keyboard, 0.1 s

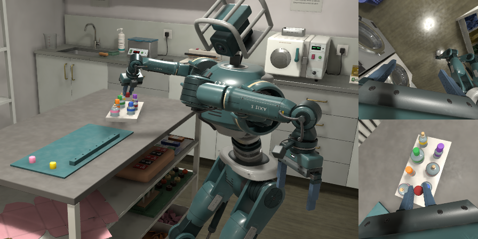R -245 566 2089, -25 87 43, 87 0 49, 23. L 312 502 943, 0 100 0, -39 0 92, 110. Base. Camera 706, 1 32 95, 100 -4 0

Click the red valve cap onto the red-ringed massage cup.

R> d7 f2 w16 e2 x23
